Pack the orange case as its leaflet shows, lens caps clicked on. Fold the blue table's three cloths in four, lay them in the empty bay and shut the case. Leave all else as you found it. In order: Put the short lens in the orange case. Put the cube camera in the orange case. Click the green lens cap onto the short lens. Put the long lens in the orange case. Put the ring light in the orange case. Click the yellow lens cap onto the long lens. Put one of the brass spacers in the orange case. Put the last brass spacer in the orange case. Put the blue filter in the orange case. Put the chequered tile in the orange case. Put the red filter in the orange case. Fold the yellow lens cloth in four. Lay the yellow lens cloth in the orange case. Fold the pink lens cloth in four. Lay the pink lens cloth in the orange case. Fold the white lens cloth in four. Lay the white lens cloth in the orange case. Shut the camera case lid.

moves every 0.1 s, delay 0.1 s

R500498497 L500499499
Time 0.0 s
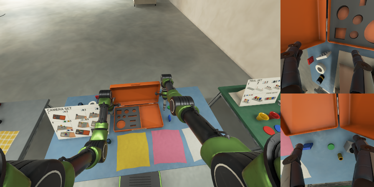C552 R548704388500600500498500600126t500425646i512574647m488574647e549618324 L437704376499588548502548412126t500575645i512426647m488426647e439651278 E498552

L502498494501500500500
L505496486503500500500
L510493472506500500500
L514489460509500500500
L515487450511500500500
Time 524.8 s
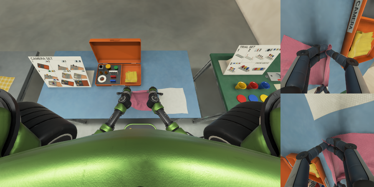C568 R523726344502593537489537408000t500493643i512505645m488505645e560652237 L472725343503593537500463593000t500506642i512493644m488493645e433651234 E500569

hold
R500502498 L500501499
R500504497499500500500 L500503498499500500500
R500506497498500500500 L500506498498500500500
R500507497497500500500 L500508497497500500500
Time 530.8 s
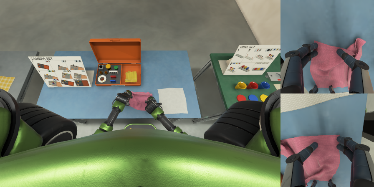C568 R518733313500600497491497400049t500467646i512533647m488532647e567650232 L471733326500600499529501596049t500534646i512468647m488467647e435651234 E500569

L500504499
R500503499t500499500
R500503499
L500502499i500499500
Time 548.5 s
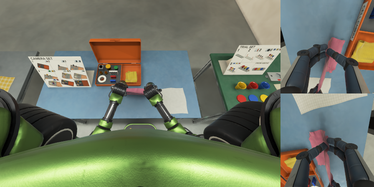C568 R516710331500600501491501400000t500493643i512507645m488506645e559652240 L464710335500600501495498600000t500507643i512493645m488493645e436652235 E500569

R499517480495500500500 L499517481495500500500
R499517480495500500500 L499517481495500500500
R499517481495500500500 L499516481495500500500
R499516481495500500500 L499516481495500500500
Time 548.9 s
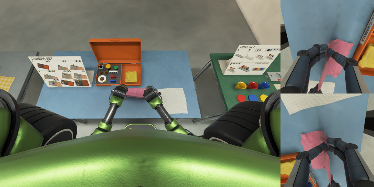C568 R515715326500600497491497400000t500493643i512507645m488506645e560652239 L463714330500600497495503600000t500507643i512493645m488493645e436651234 E500569

R499515482495500501500 L499515482495500500500
R499514482495500501500 L498514482495500500500
R499513483495500501500 L498513482495500501500
R499513483495500500500 L499513482495500501500
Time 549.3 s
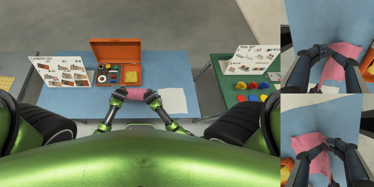C568 R515719321499600492491492401000t500493642i512507645m488506645e561652237 L463719325500600492495508600000t500507643i512493645m488493645e435651232 E500569

R499512483495500500500 L499512483495500501500
R499512483495500500500 L499512484495500500500
R499511484495500501500 L499511484495500500500
R499510485496500501500 L499510485496500500500
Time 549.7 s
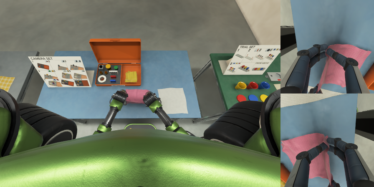C568 R514723316499599486491486401000t500493642i512507645m488506645e562651237 L463723320499599486495514599000t500506643i512493645m488493645e434650231 E500569

R499508486496500501500 L499509486496500500500
R499507487496500500500 L499507488497500500500
R499506489 L499506489497500500500
R499505491497500500500 L500505490497500500500m500506497
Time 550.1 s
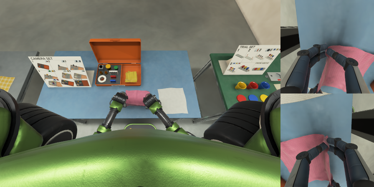C568 R514726312499598482491482402000t500493643i512507645m488506645e563651236 L462726315499598482495518598000t500506643i512493645m488493645e434650229 E500569

R500505492 L500504491
R500504492498500500500 L500504492498500500500
R500504492 L500504493
R500503493499500500500 L500503493
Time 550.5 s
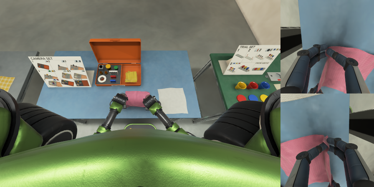C568 R514728309499598479491479403000t500493643i512507645m488506645e564651236 L462727313499598480495520598000t500506643i512493645m488493645e433650229 E500569

R500503494 L500503494499500500500
R500502494 L499503494
R500502495499500500500 L499502495
R500502495 L499502495499500500500
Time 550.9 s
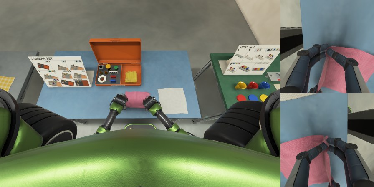C568 R514729307499598479491479403000t500493642i512507645m488506645e564651235 L462729311499598479495521598000t500506643i512493645m488493645e433650228 E500569

R500502496 L500501496
R500501496 L500501496
hold
hold
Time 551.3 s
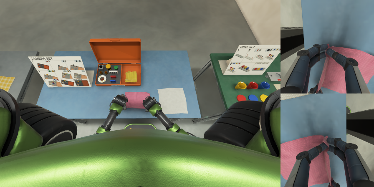C568 R514729306499598478491478403000t500493642i512507645m488506645e565651235 L462729310499598478495522597000t500506643i512493645m488493645e432650227 E500569

hold
hold
hold
hold
hold
hold
hold
hold
hold
hold
hold
hold
Ri500494498
hold
hold
Rt500507497m500494498
hold
hold
Ri500493497
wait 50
R500501502 L500500502501501500500
R500502505502500500500 L500501505502503500500
R500503508504500500500 L501503508504503499500
R500504509507500500500 L501505509507502499500
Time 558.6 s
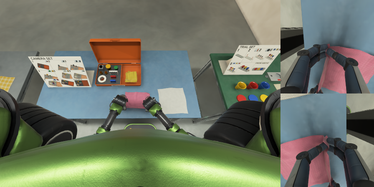C568 R514730307499598478491478403000t500493643i512507645m488505645e564651235 L462729310499598479496521598000t500506643i512493645m488493645e432650228 E500569

R501506509510500500500 L501506509510501499500
R501507508512500499500 L501507508512500499500
R501507506513500499500 L500507506513500499500
R500507505512500499500 L500507505512500499500
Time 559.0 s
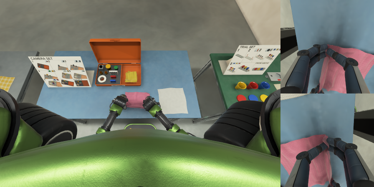C568 R514732310499599489491489401000t500493643i512507645m488505645e566651234 L462731314499599489498511599000t500506643i512493645m488493645e431649226 E500569

R500506503506500500500 L500506503m500506498
R500505502500500500500
R500503501497500501500 L501502501
R500501501
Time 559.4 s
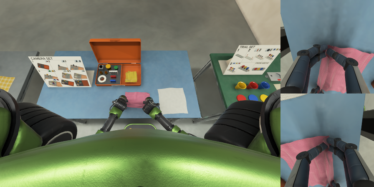C568 R514734312500600495491495401000t500493643i512507645m488505645e566651235 L462733315500600497498503600000t500507643i512493645m488493645e430649225 E500569

L500501500
hold
hold
L500500499
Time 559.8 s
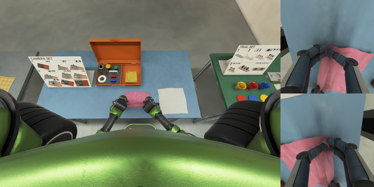C568 R514734312499600493491493401000t500493643i512507645m488505645e566651235 L462733315500600497498503600000t500507643i512493645m488493645e430649225 E500569

hold
hold
L500501500
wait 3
R500500497i500494497 L500500497
R500500495t500503499i500497499m500498499 L500500495500501500500t500497499i500503499m500503499
R500500493501500500500t500495501i500504500m500505500 L500500493t500505501i500497500m500496500
R500500492t500491502i500507501m500509501 L500500493t500509502i500493501m500493501
